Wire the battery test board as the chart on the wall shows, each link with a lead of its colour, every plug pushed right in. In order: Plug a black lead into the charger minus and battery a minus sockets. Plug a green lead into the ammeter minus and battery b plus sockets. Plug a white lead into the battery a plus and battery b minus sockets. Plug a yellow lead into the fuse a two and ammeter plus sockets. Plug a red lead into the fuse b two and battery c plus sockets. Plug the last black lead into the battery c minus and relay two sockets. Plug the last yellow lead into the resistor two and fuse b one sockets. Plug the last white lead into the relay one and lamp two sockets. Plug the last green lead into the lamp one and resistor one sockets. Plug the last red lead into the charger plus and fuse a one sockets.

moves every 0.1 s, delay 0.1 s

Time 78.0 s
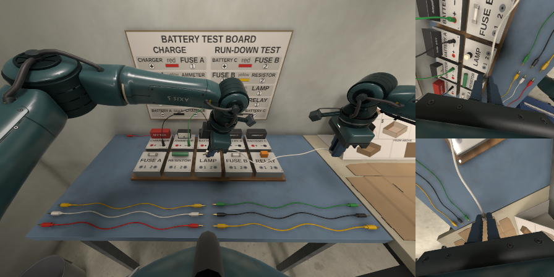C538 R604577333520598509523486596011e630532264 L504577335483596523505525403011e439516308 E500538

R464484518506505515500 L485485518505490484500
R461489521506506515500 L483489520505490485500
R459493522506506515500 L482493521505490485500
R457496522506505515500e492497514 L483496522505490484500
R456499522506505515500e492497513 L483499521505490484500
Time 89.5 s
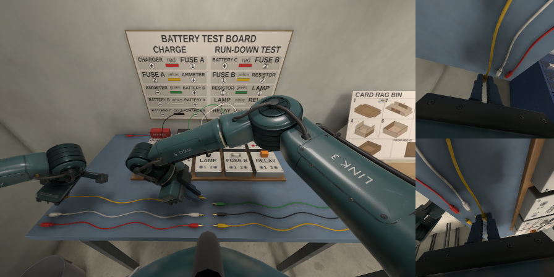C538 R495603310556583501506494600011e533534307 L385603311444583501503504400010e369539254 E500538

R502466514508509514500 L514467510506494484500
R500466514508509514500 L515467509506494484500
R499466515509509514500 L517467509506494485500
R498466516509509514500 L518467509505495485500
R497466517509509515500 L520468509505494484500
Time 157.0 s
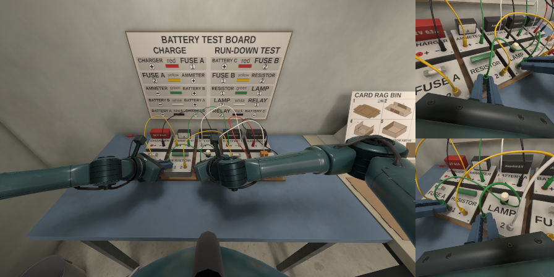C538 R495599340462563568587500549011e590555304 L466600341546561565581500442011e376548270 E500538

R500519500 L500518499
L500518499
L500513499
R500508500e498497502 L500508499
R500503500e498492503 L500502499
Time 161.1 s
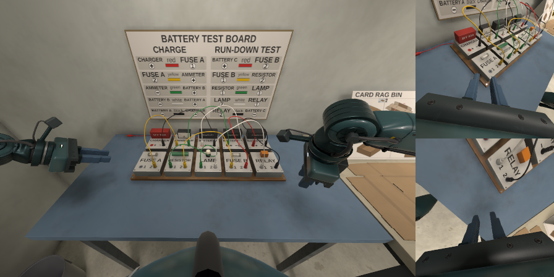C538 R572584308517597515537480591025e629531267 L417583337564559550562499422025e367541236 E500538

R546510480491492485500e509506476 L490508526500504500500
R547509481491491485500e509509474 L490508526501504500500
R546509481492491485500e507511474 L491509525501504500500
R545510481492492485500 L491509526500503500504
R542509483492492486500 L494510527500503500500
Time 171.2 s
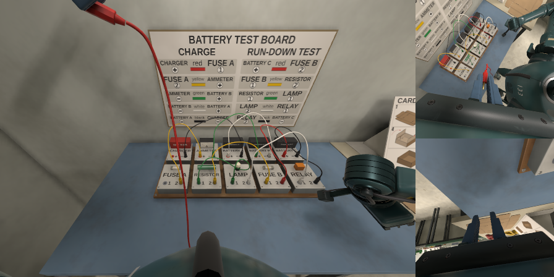C538 R613595291564577500501500600025e636540246 L479494293547587516531500405011e394488263 E500538

L558502500500504499500e539479513
L558502500501503499500
L558502500500503500500
L557502500500503500500
L557502500500504499500
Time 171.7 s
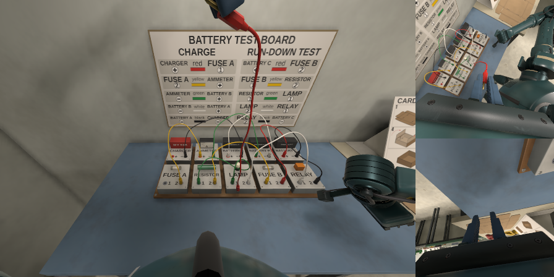C538 R613595291564577500500500600025e636540246 L510495293548587512525500403011e416478270 E500538

L555502500e547492506
L546505500501503499500e540495504
L521518500501505499500e511502507
L491530500500507498500
L463530500500505497500
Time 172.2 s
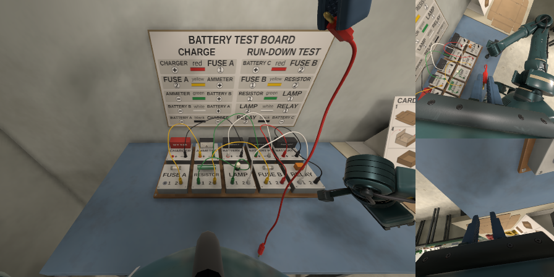C538 R613595291564577500500500600025e635540246 L534499293549587510519500402011e436475275 E500538

L450525499500503498500
L446522499500502499500
L446522500500502499500e446523493
L447523500500502499500e448526489
L448524499500502498500e450531487
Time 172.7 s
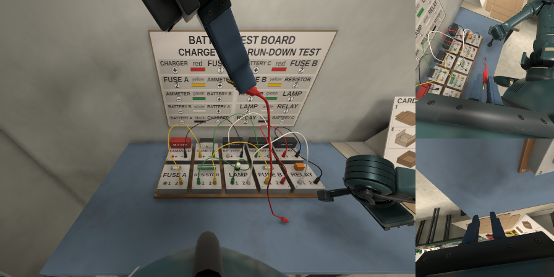C538 R613595291564577500500500600025e636540245 L511513293553584507512500401011e409485276 E500538

L450526499500502498500e452535485
L450528499500502498500
L451529500500502498500
L452531500500502497500
L454532499500502497500
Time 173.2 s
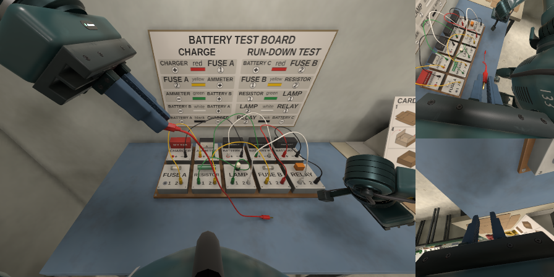C538 R614595291564577500500500600025e636540246 L484526293557582505509500400011e384504267 E500538

L455534499500501497500
L456535499500501497500
L457537499500501497500
L458538499500502497500
L459539499500502497500
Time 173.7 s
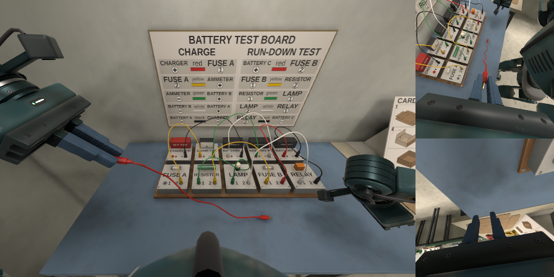C538 R614595291564577500500500600025e636540245 L460544293563577504506500400011e369530249 E500538

L461540500500501497500
L461542500500501497500
L463542499500502497500e503524466
L464543499500502496500
L467543499500501496500
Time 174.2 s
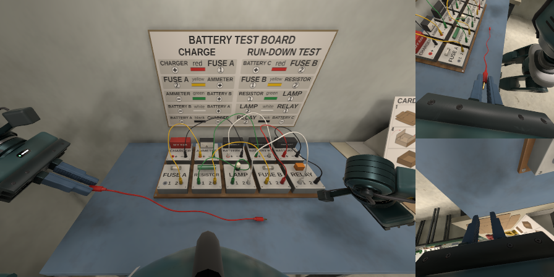C538 R613595291564577500501500600025e636540246 L439566293569573502503500400011e367546227 E500538

L468545499500501497500
L470546500500501497500
L471546500500501497500e502504493
L475545499500501497500
L479542499501501498500
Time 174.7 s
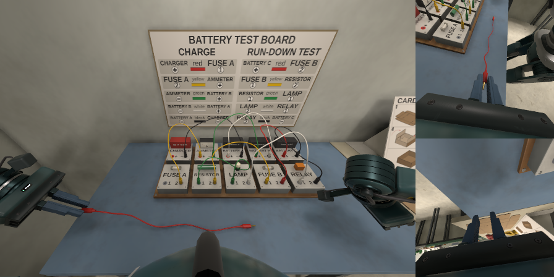C538 R613595291564577500500500600025e636540246 L422590293574567500501499400011e369550218 E500538

L483537499500501499500e497490508
L486532500500501499500e496486513
L489527500e496487515
L492522500500500499500e497490514
L496513500
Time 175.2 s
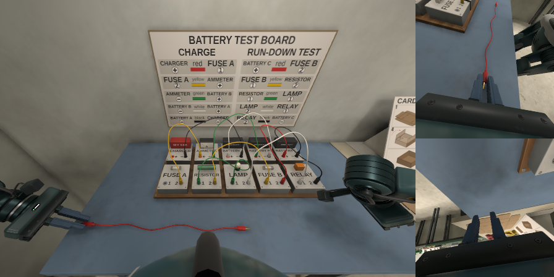C538 R614595291564577500500500600025e636540246 L414609293576565500500500400011e368545222 E500538

hold
hold
hold
hold
L500500500500500500513
hold
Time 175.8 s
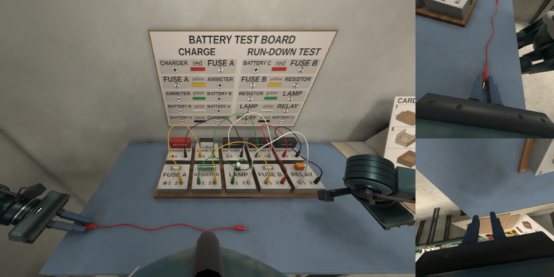C538 R613595291564577500500500600025e636540246 L413613293576564500500500400011e367544225 E500538

hold
hold
L501499500
hold
R500499500 L500499500
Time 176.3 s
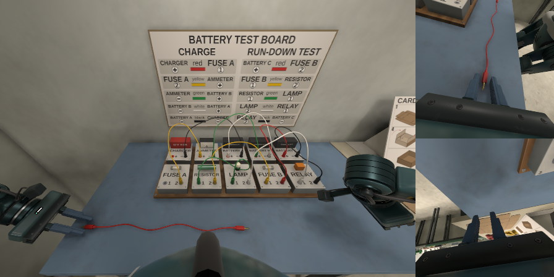C538 R614595291564577500501500600025e636540246 L413612293577564500500500400024e367544225 E500538

R500500500 L500498500
L500496500
L500491500
R498500500 L500487501500500501500
R492501500 L500487500500500504500
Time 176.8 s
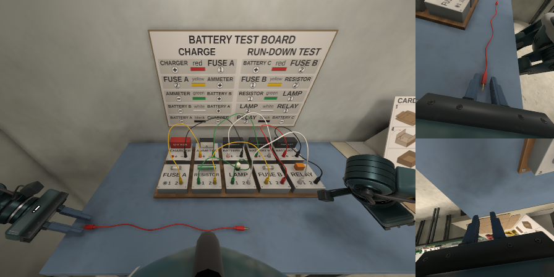C538 R613595291564577500501500600025e636540246 L413610293576564500500500400024e367544223 E500538

R485502500 L500488500500500507500
R477503500 L501492500500500511500
R470504500e491493537 L501495500500501515500e500499497
R465504500500501500500e486490544 L500498501500500517500e501502497
R463504500e482490547 L500498501501500518500
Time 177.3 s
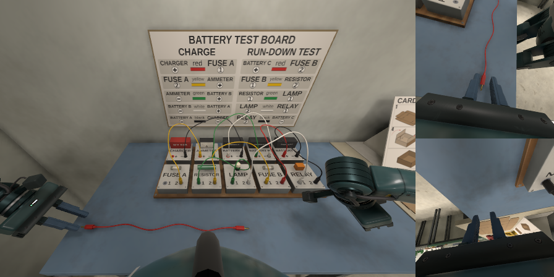C538 R603596291564577500501500600025e633539257 L413605293563578499499500400024e368544220 E500538

R461505500e477492549 L501499500501500519500
R462505500e472489548 L501499500500500519500
R462505500500501501500e467485546 L500498501500500519500
R462505500e461483544 L499498501500501519500
R462504499e457481541 L500498500500501519500
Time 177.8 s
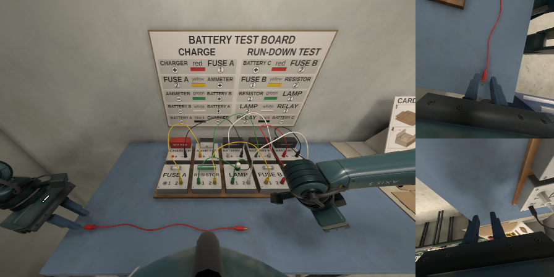C538 R583599291564577499502500600025e619533282 L413604293533595500500500400024e368543222 E500538

R462504499e454482537 L500498500500500518500
R462505500e455490532 L500498500501500518500
R461505500e455495528 L500499500501500519500
R462505499500501501500e456495523 L500501501500500519500
R462504499e458498519 L500502501500500519500
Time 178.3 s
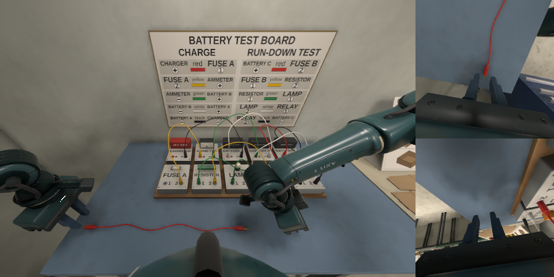C538 R563601291565576498502500600025e596527301 L413604293499600501499501400024e367542232 E500538

R462504500e461505516 L500502500500500518500
R462504499e461505513 L501501500500500518500
R463505499e458498510 L501501500500500518500
R463504500e457496507 L500501500500501519500
R462504500500501500500e461502506 L500500500500501519500
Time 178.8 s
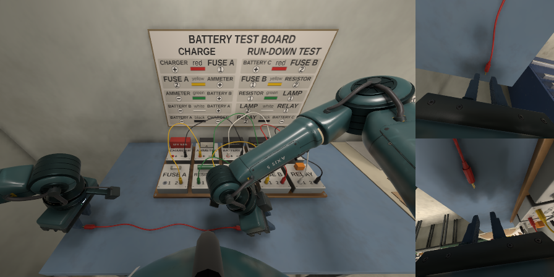C538 R544603291565576498503500600025e573526309 L413604293465594500499500400024e369540251 E500538

R463505499e464506504 L501500500500500518500
R468504499e470507502 L501500500500500516500
R472503499500500501500 L501499500501500514500
R480502499 L501500500500500510500e514499525
R487502500 L501500500500500507500
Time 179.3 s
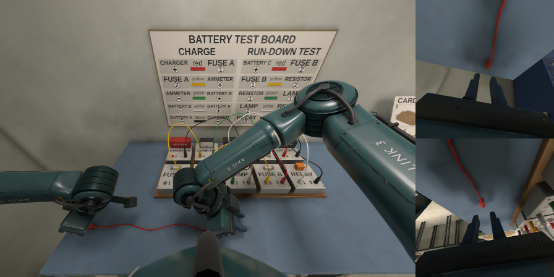C538 R527605291564576497504500600025e555529311 L414604293439579501498500400024e376541271 E500538

R494501500
hold
R500500500
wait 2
R502503500 L500503500e501498502
R503506500 L500507499e503495503
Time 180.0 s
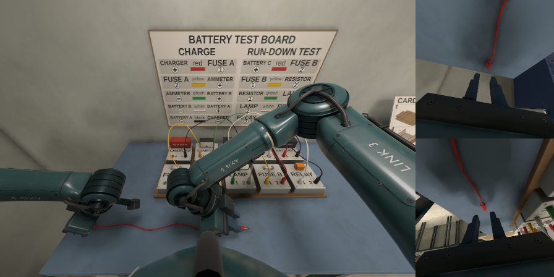C538 R524605291564577498504500600025e552530311 L414604293436576501498500400024e379541276 E500538

R505510500 L501512498e504495507
R507512500500501500500 L501515497499501500500
R505513500 L501515498
R503513500 L500514499
R501510500 L500510500
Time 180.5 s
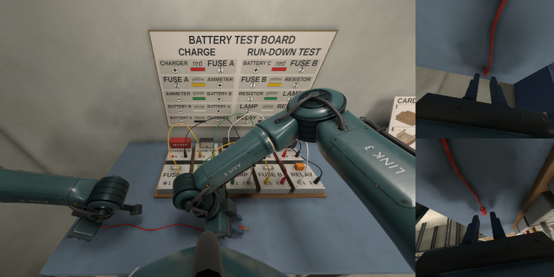C538 R527611291564577497505500600025e553533311 L414611292435576501498499400024e381541279 E500538

R500506500 L500507500
R500503500
hold
hold
R500500500500500500476 L500500500500500500476
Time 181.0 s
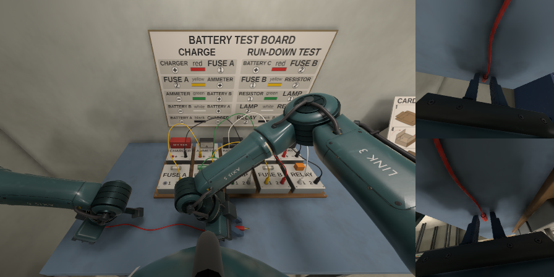C538 R527614291564577497505500600025e553534311 L414614292435576501498499400024e381542279 E500538

hold
hold
hold
hold
hold
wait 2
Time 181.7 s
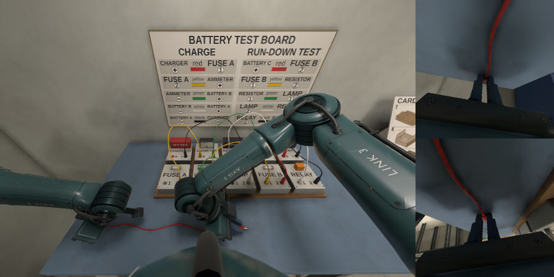C538 R527614291564577497505500600011e553534311 L414614292435576501498499400011e381542279 E500538

R500495500 L500495500501500499500
R499489501501501501500 L500488501501499498500
R498479503503502504500 L501479504502498496500
R497471505504504507500 L502471506502497493500
R495463506506506510500 L503464509504496489500
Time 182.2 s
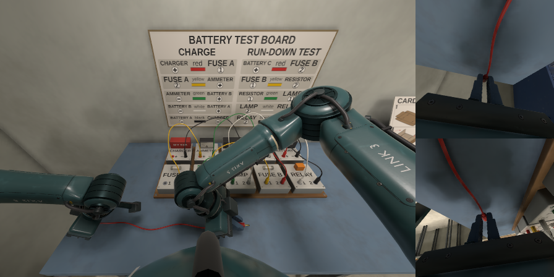C538 R526607291561579498507497600011e555531311 L414608293439579502499502400011e379540276 E500538

R493458507508508513500 L504459511505494486500
R490455508509508515500 L506457513505494485500
R488455507509509515500 L508457515505494484500
R486456507509509515500 L511457516506494484500
R484457506508509514500 L513458517506493484500
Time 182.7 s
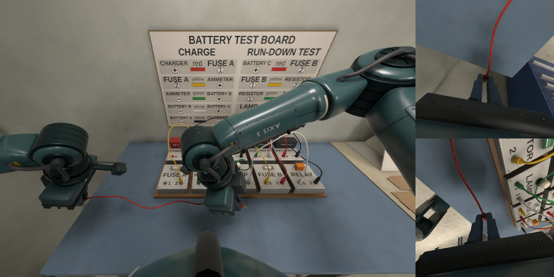C538 R521585295539592504523486596011e569516307 L418585299462593504511509401011e372533262 E500538

R482457505508508515500 L515458517506493484500e499488493
R479456505509509515500 L517457518506494483500e501487496
R478457504509509515500 L519457519506494484500e503487502
R475456504510509515500 L521457520506494484500e504487505
R473456503509508515500 L523458521506494483500
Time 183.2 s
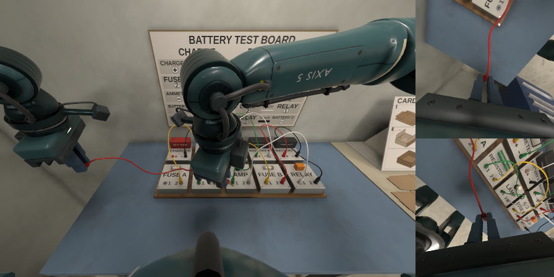C538 R511562297514598515543480588011e576504301 L427562308490599512526514404011e372527259 E500538

R471458503509508515500e497479487 L525459522506494483500
R469463508509509515500e494481489 L526464528506493484500
R468470513509509515500e491486492 L526471533505494484500
R466478520509508515500 L526479540505494484500
R465486524509508514500 L525486545506494485500
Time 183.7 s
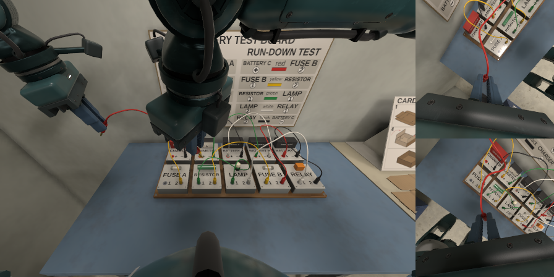C538 R495543301491595531561480577011e574494295 L440543323518596522541513410011e376520265 E500538

R465491526509508513500 L525491547506494486500
R465494526508507513500 L524495546506495486500
R468502523508507513500 L523503541506495486500
R472511519508507512500 L522512534506495487500
R475523514509507513500 L521525524506495486500e498513503
